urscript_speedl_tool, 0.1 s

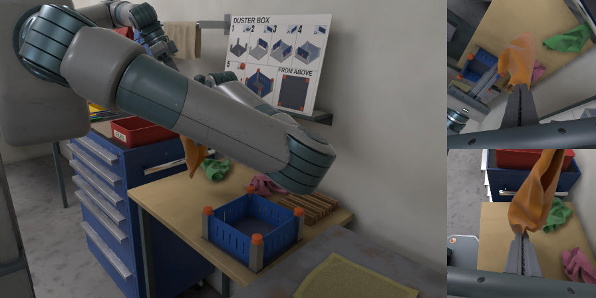R -75 342 970, -28 77 57, 87 -4 48, 2. L -121 203 1058, 49 87 -9, -1 11 99, 2. Base. Camera 1428, 0 36 93, 100 -1 0

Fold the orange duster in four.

speedl(in_tool([0.007, -0.026, -0.065, 0.09, -0.49, -0.13]), a=5) # right
rq_move(248) # right
speedl(in_tool([0.091, 0.030, 0.011, -0.17, 0.34, -0.41]), a=5) # left
rq_move(254) # left
set_base([0.000, 0.000, 0.00])
